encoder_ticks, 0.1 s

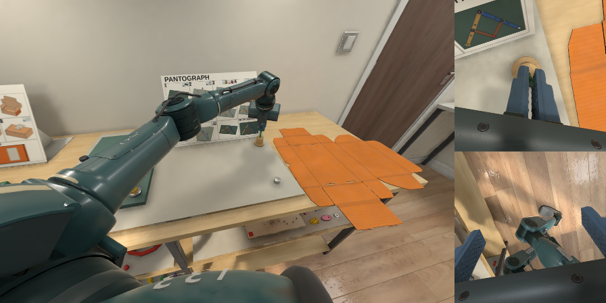R joints 81 110 -70 131 -80 97 -101, 248 -431 112, 0 0 -100, -84 -55 0, 110. L joints 90 10 -81 43 71 -80 39, 693 127 96, 34 3 -94, 10 -99 0, 6. Torso joints 304. Base. Camera 108 34 424, 72 31 -63, 40 -92 0
2970,3296,1257,3540,1141,3150,903,110,3070,2163,1127,2536,2853,1137,2488,6,304,0,0,2048

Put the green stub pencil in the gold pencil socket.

2970,3296,1257,3540,1141,3150,903,110,3091,2159,1137,2531,2857,1114,2481,0,304,0,0,2048
